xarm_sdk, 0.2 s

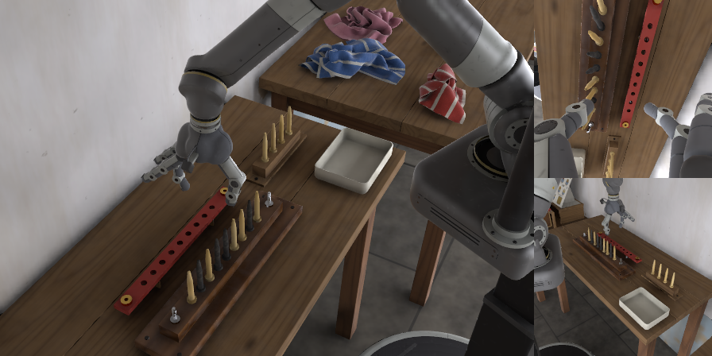R 483 426 1015, 5 3 -100, 86 51 6, 86, tips 0 -62 176, 30 123 159, 0 47 178, -30 125 157. Base. Camera -414 982 1965, 58 -47 -66, -62 -78 1
arm.set_servo_cartesian([483.4, 426.4, 1014.9, 176.3, -0.1, 120.5])
arm.set_gripper_position(480)
arm.move_thumb(0.0, -62.2, 175.8)
arm.move_index(30.3, 122.9, 158.7)
arm.move_middle(0.0, 47.0, 178.1)
arm.move_ring(-30.3, 124.8, 156.8)
base.move(0.0, 0.0, 0.0)

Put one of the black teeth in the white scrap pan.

arm.set_servo_cartesian([470.0, 400.6, 1014.7, 175.8, -0.2, 124.0])
arm.set_gripper_position(371)
arm.move_thumb(0.0, -52.2, 175.8)
arm.move_index(30.3, 124.5, 157.2)
arm.move_middle(0.0, 35.0, 178.1)
arm.move_ring(-30.3, 124.5, 157.2)
base.move(-0.1, 0.0, 0.0)
